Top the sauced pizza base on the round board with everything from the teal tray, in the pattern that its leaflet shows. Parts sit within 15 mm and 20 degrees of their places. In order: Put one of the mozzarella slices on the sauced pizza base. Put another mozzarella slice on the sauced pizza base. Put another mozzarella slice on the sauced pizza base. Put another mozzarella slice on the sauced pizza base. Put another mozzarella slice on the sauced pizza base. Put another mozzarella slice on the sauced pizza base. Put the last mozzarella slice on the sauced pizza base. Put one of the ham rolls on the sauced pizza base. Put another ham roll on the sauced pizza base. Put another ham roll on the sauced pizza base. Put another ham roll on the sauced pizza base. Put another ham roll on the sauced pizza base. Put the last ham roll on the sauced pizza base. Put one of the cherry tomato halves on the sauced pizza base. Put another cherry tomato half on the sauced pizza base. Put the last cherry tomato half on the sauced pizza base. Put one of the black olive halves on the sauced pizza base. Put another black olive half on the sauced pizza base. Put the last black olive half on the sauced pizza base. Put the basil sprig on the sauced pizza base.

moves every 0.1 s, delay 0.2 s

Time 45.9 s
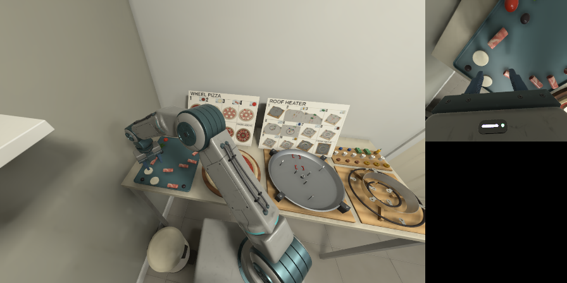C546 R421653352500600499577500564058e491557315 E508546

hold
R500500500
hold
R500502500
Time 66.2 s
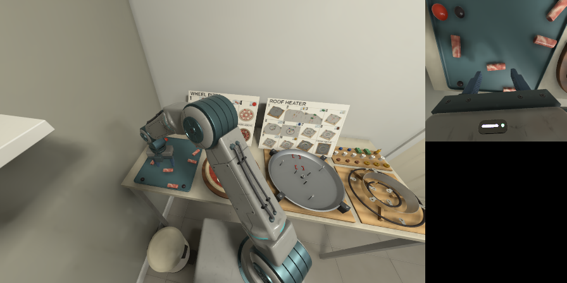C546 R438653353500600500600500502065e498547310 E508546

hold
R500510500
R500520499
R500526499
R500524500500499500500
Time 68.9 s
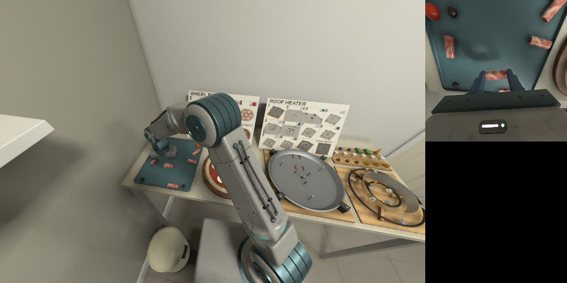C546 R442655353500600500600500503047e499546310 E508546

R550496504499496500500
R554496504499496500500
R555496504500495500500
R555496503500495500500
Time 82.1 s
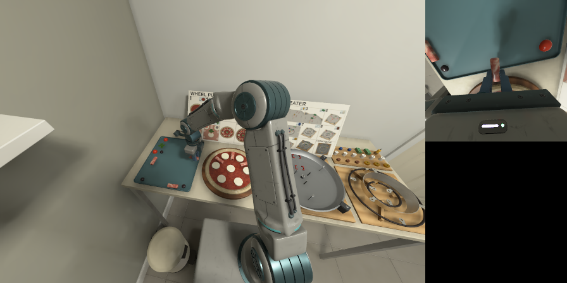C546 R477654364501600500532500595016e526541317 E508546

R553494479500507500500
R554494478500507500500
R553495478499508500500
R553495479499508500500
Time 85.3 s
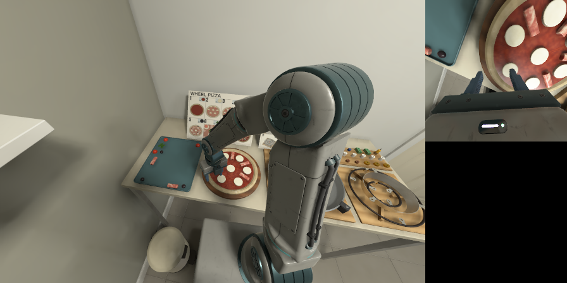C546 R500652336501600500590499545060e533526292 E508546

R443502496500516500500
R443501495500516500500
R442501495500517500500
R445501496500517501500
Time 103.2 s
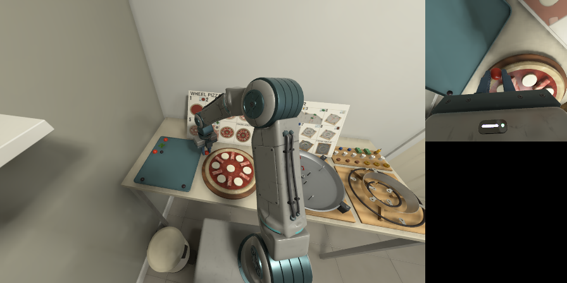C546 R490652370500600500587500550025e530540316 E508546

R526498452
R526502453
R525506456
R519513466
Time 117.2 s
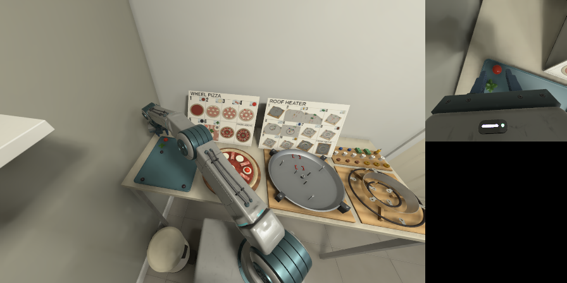C546 R420652410492594532597500526043e485583329 E508546

R501525502500506500500
R501524501500505500500
R501518500
R500512500
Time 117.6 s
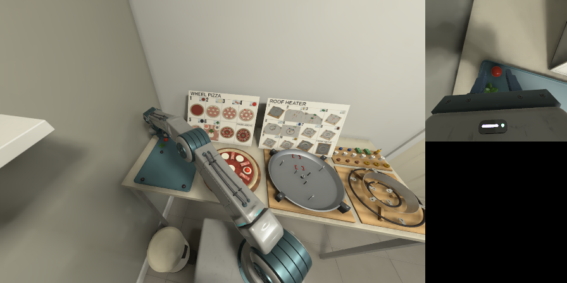C546 R420659411494594533598500520043e484587329 E508546

R500505500
hold
hold
R500500500500500500481
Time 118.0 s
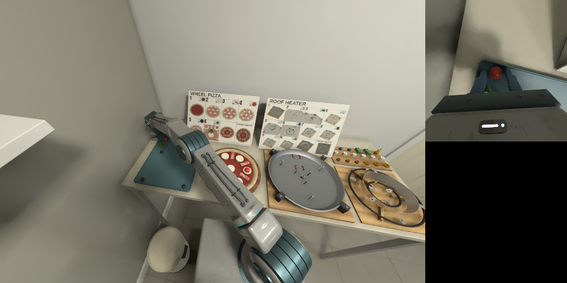C546 R420665411494594533599500517043e483590330 E508546

hold
hold
hold
R501493500
R501480500
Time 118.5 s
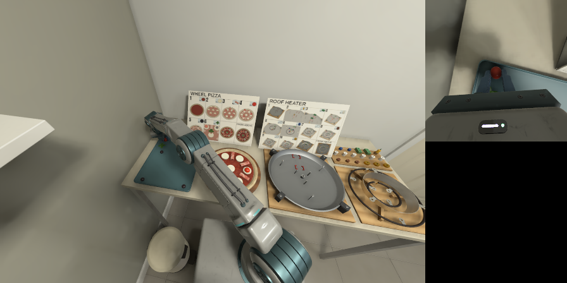C546 R420665411494594533599500517024e483590330 E508546

R504472498
R509473496
R511483496
R507492498
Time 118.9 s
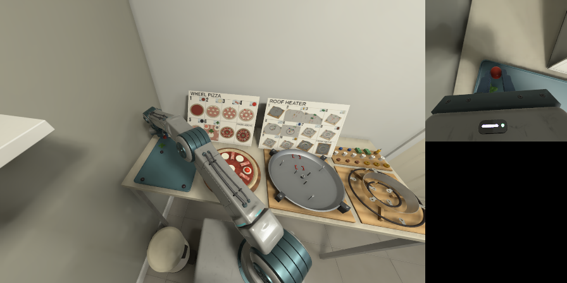C546 R421657410494594533598500517024e484586329 E508546

hold
hold
R500499500
hold
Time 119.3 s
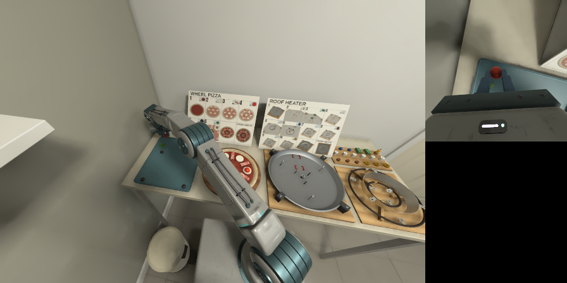C546 R424654409495594533599500517024e486580328 E508546

hold
R512499495500501500500
R526498490500502500500
R540496484500503500500
R546496481500503500500e528455489
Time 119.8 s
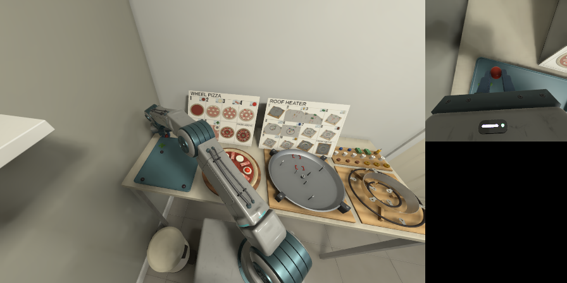C546 R427654408495594533599500516024e487578328 E508546

R549496480500502500500
R549496480500502500500
R550496479500503500500
R549497479
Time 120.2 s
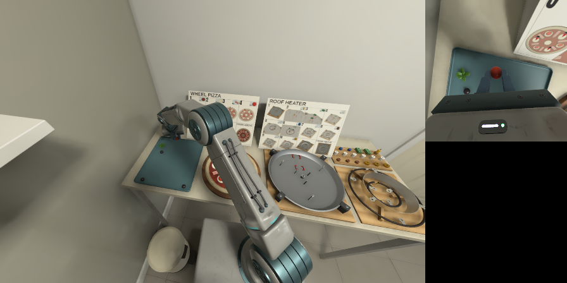C546 R445652401495594533599500513024e498560323 E508546

R549497480499502500500
R550497481499503499500
R550496480499503499500
R549496479499502500500
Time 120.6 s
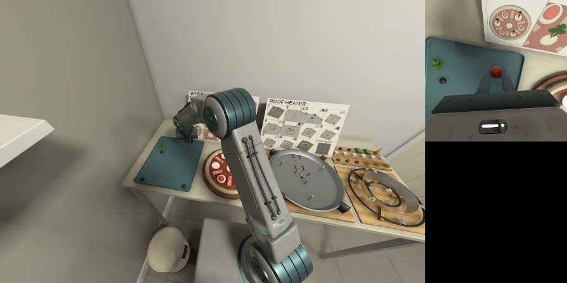C546 R463651394496594534599500510024e508546316 E508546

R550496480500502500500
R550497480500503500500
R549498480
R549500480499503500500
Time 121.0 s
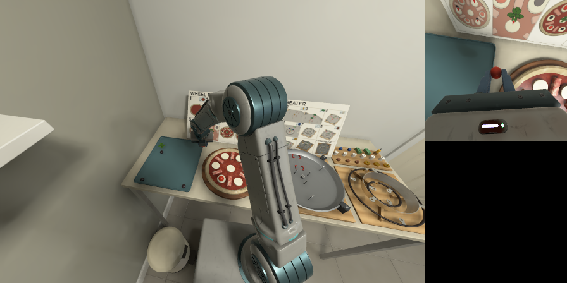C546 R487650385498594534600500506024e518537309 E508546

R549502480499503500500
R546506481500503500500
R536513485500502499500
R523520491500502499500
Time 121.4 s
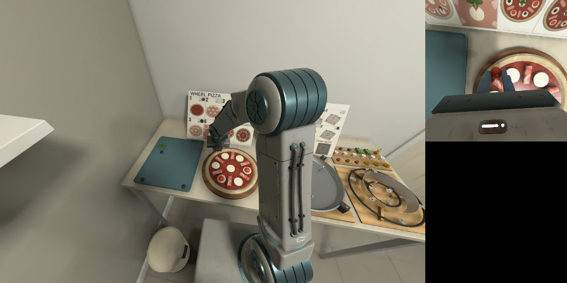C546 R507650377499594533600501502024e528531302 E508546

R510519496
R504514499500501500511
R501507499
hold
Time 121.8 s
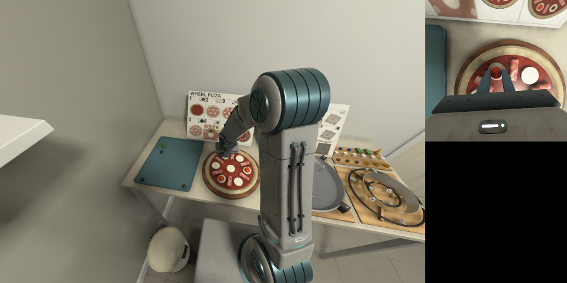C546 R516657373500594534600500500024e530531303 E508546

hold
hold
hold
R498488499499500500500
R493478495498500500500
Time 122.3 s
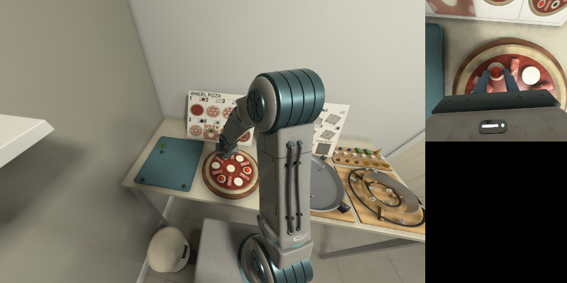C546 R516658373500594534600500499035e529532304 E508546

R482477486496500500500
R469485476494500500500
R461492471494500500500
R461496470494500500500
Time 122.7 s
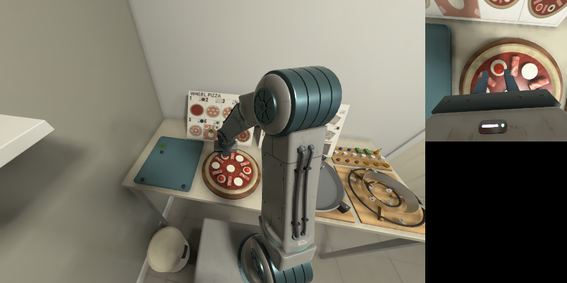C546 R512652371500595531600500499035e530529299 E508546

R462500469493500500500
R461502470493500500500
R461503470493500500500
R461504470493500501500
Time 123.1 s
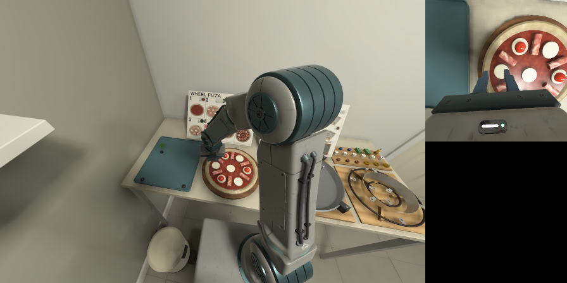C546 R497650358500598522600500499035e526528294 E508546

R461505470493500501500
R461505470494500500500
R461504470494500500500
R463504470493500501500
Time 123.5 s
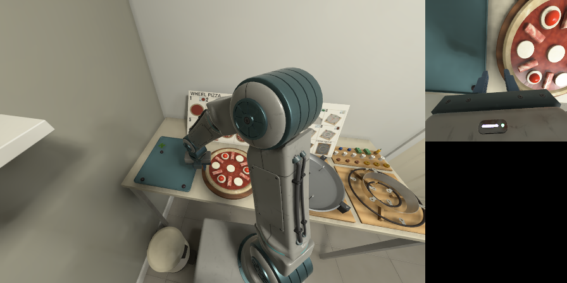C546 R483651347500599514600500499035e520529294 E508546

R469504474493500501500
R475503480494499500500e492506508
R486502489496500500500
R495501497
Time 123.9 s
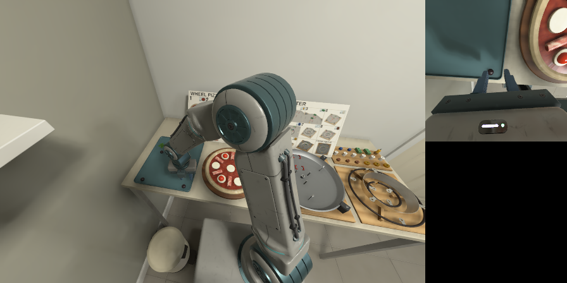C546 R466653333500600503600500499035e514531295 E508546

hold
hold
R501510500
R501520499
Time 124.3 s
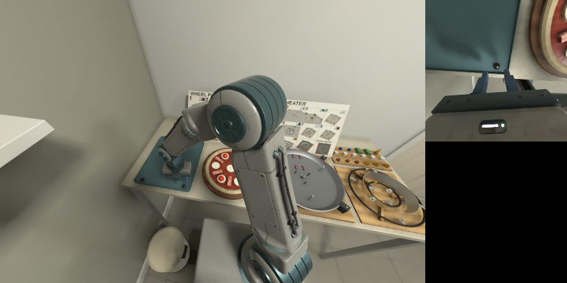C546 R462654330500600500600500499035e513532297 E508546

R501526499
R500524500
R501518500
R501511500
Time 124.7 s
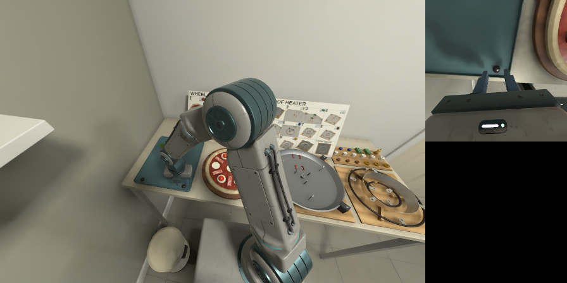C546 R462659330500600500600500499035e510535300 E508546

R500505500
hold
hold
R500500500500500500481
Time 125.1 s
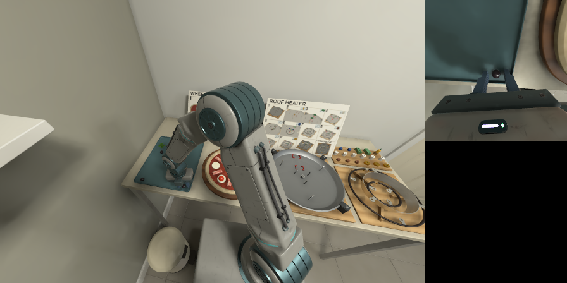C546 R462666330500600500600500499035e507537302 E508546

hold
hold
hold
R500497500
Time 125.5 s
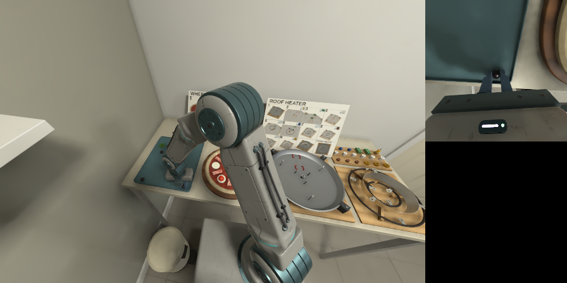C546 R462666330500600500600500499017e507537302 E508546

R500486500
R502475500
R507472500
R512478501
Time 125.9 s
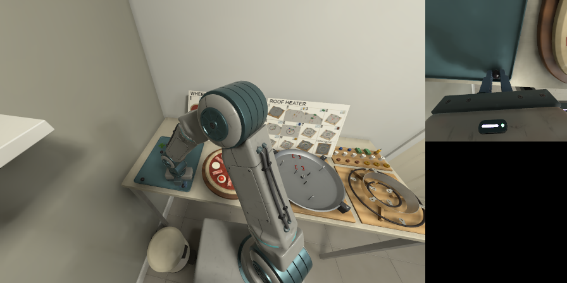C546 R462662330500600500600500499017e508536301 E508546

R510488501
hold
hold
hold
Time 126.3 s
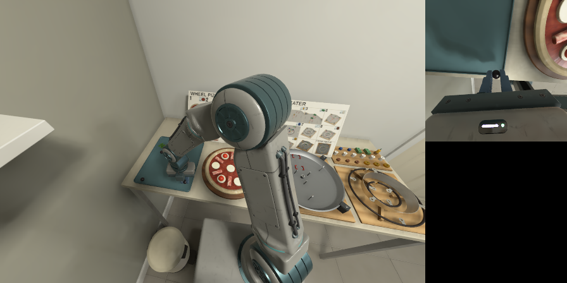C546 R466655331500600500600500499017e514532297 E508546

R513498501
R527497501
R541495502
R548494502
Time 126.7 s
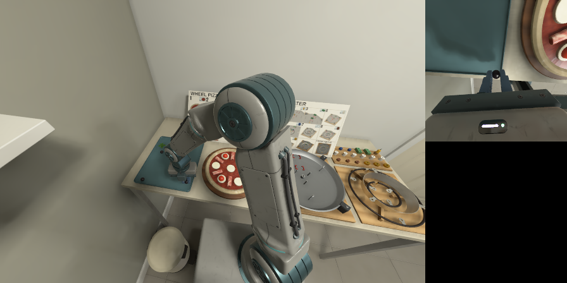C546 R469654331500600500600500499017e515531296 E508546

R552494503
R553494503
R553494503
R553494502
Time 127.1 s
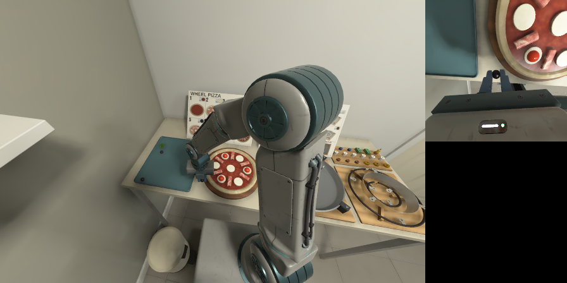C546 R489652332500600500600500499017e525527291 E508546

R553496503
R553499503500500500500
R552502503
R549506502
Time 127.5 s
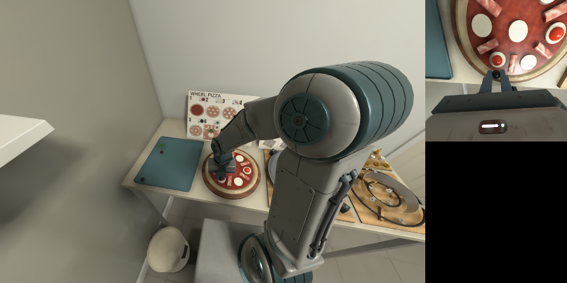C546 R511650334500600500600500499017e534523285 E508546

R537514501
R523520501
R510519501
R503513500500500500510
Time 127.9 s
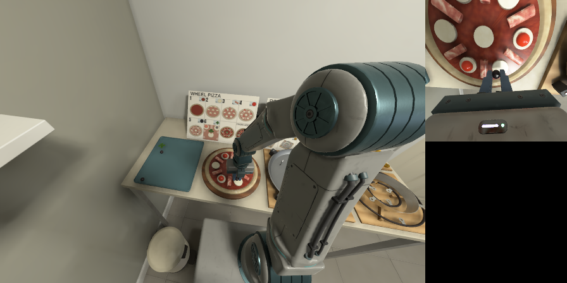C546 R527653335500600500600500500017e539523285 E508546

R500506500
R500502500
hold
R500500500
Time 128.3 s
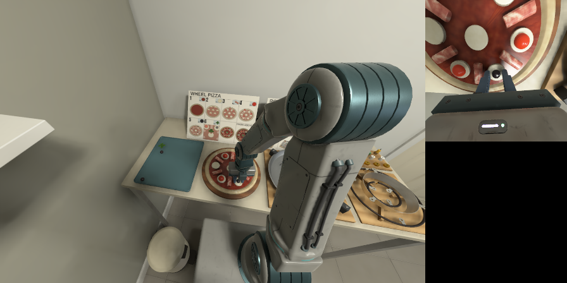C546 R530659335500600500600500500027e540525291 E508546

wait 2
R496488500
R490477501
R473476502500501500500
R456485502499501500509
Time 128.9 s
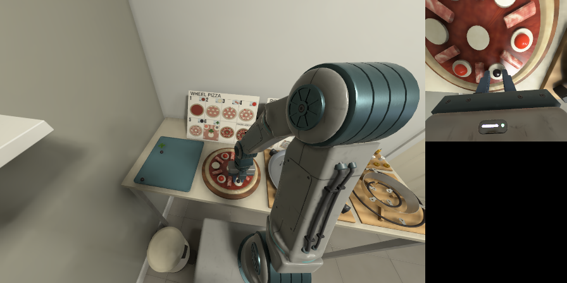C546 R529656335500600500600500500027e540525289 E508546

R446493503
R444497503500501500500
R444499503
R444501503500501500500
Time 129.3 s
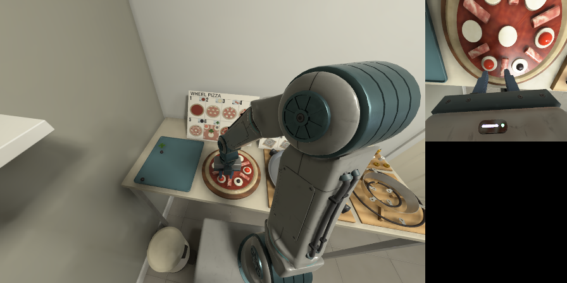C546 R511650336500600500600500499036e536523286 E508546

R445502503500501500500
R445502502500501500500
R445502502
R444502503500501501500
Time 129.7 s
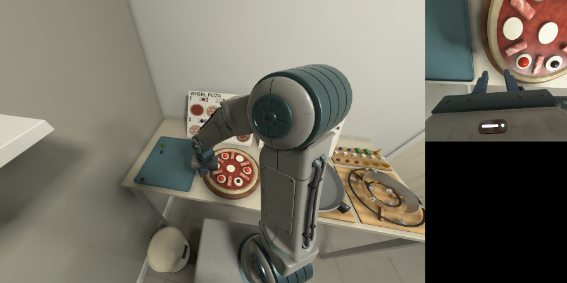C546 R488651336501600500600499497036e527526291 E508546

R445502503
R445502503500502500500
R445502503
R445502503
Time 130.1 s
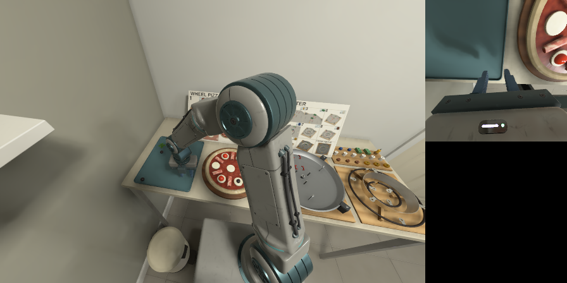C546 R465651337500600499600500496036e516532298 E508546

R445502503501501501500
R445502503
R445502503
R445502503500501500500
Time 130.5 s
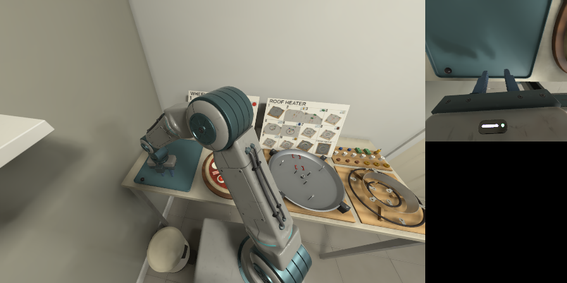C546 R442652338500600500600500493036e503539302 E508546

R445502503
R446503502
R455502502500501501500
R466501502
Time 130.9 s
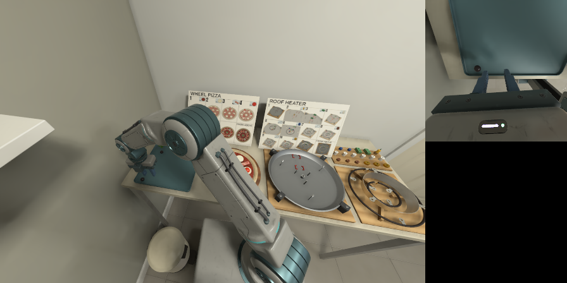C546 R422653339501600500600499492036e489550305 E508546

R482500501501501501500
hold
hold
hold
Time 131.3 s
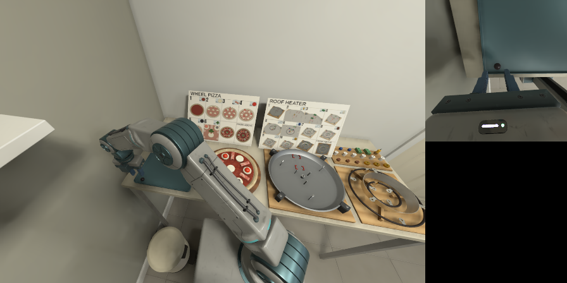C546 R407653339500600500600500491036e480560306 E508546

hold
hold
R502509500
R503520499
R502526499
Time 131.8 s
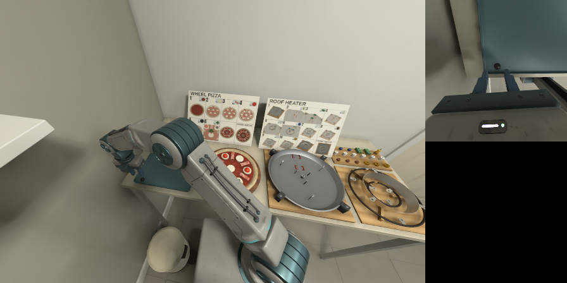C546 R407653339500600500600500491036e480559306 E508546

R501524499
R501518499
R500512500
R500506500
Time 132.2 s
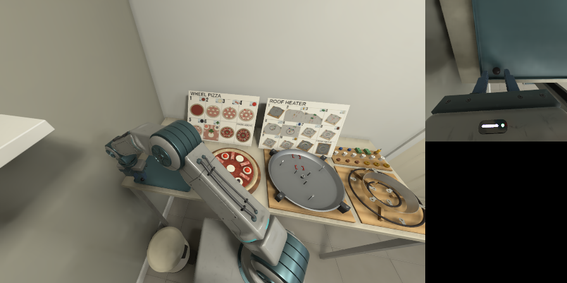C546 R408662339500600500600500491036e478562307 E508546

hold
hold
R500499500500500500481
hold
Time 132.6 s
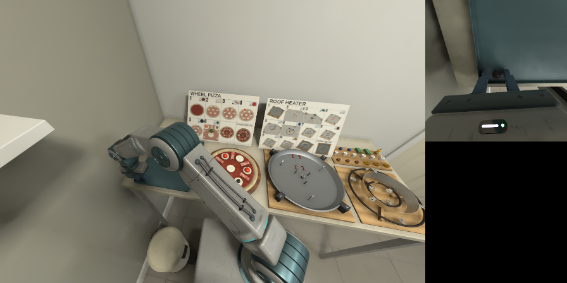C546 R408666339500600500600500491036e477564307 E508546

hold
R500500500500500500497
hold
hold
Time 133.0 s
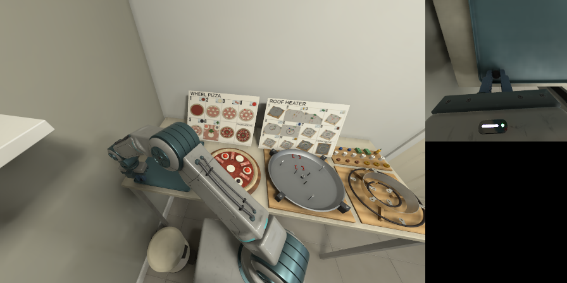C546 R407666339500600500600500491015e477564307 E508546

R501497500
R501486500
R502475500
R507472501
R511478502
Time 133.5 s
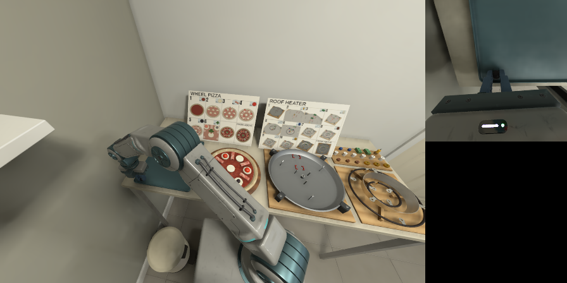C546 R408664339500600500600500491015e478563307 E508546

R510488502
hold
hold
hold
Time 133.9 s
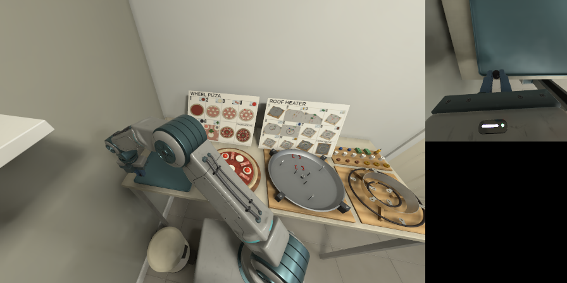C546 R411655340500600500600500491015e482557306 E508546

hold
R514499502e510493504
R529498505
R544496509
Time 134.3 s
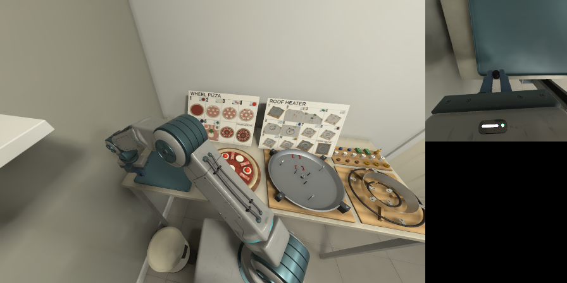C546 R411655340500600500600500491015e482557306 E508546

R551495509
R554496510
R555495510
R556496510
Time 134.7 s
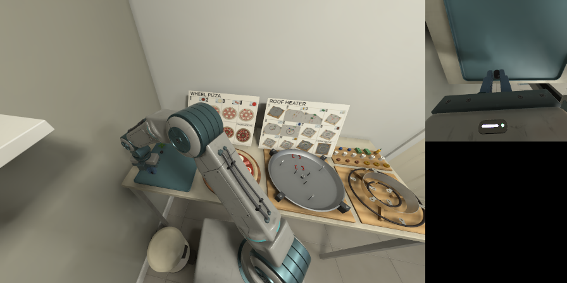C546 R427654343500600500600500491015e492549307 E508546

R556496510
R555496510
R555496510
R555496510499500500500
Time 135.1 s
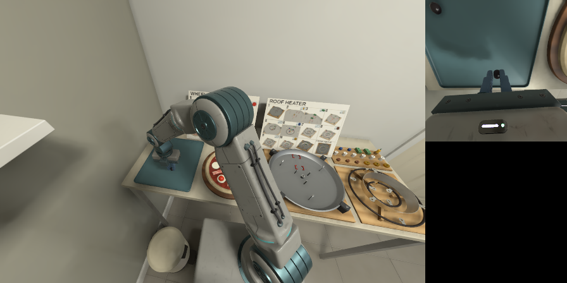C546 R447652347500600500600500491015e506540306 E508546

R556496511
R555497511
R555498510
R555501510
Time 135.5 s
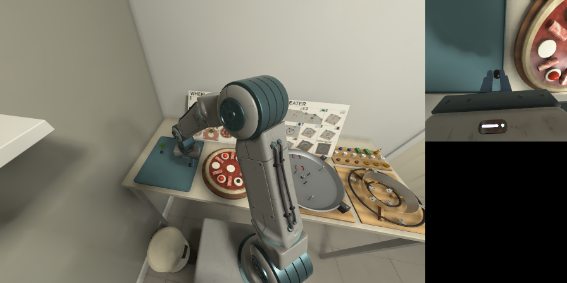C546 R472651352499600500600501491015e518534304 E508546

R553505510
R541514507
R527520505
R513519502
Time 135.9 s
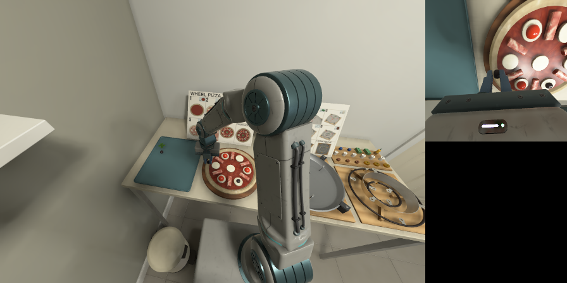C546 R495651357500600500600500491015e528532303 E508546

R504514500500500500512
R500507500
hold
hold
